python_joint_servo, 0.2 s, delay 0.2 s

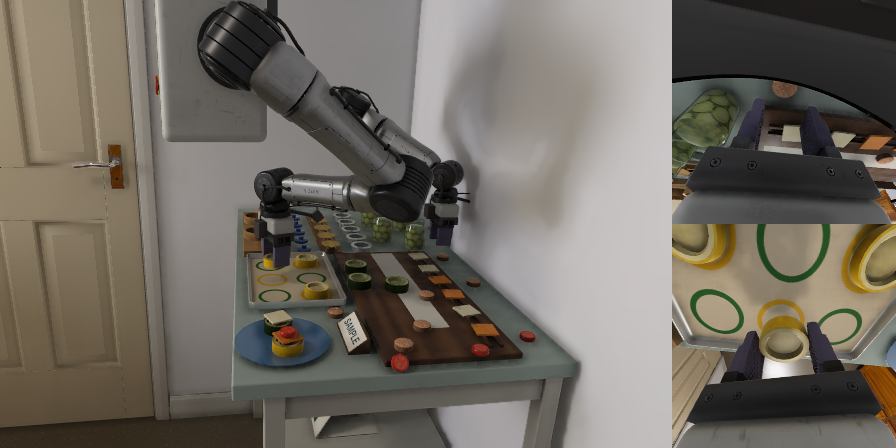R joints 54 -2 -120 117 -135 86 -63, 137 66 63, 1 0 -100, 24 -97 0, 54. L joints 70 20 -103 62 -98 64 -139, 597 141 63, -1 -1 -100, -11 -99 1, 46. Torso joints 600. Base. Camera -38 -1059 495, 26 92 -29, 96 -26 4
right.servo_j([0.934, -0.041, -2.098, 2.034, -2.354, 1.500, -1.104])
right.gripper.move(0.054)
left.servo_j([1.217, 0.345, -1.806, 1.090, -1.712, 1.109, -2.433])
left.gripper.move(0.046)
torso.move(0.600)
base.move(0.000, 0.000, 0.000)

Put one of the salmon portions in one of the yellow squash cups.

right.servo_j([0.913, -0.055, -2.114, 2.004, -2.371, 1.486, -1.103])
left.servo_j([1.194, 0.307, -1.801, 1.002, -1.707, 1.091, -2.480])
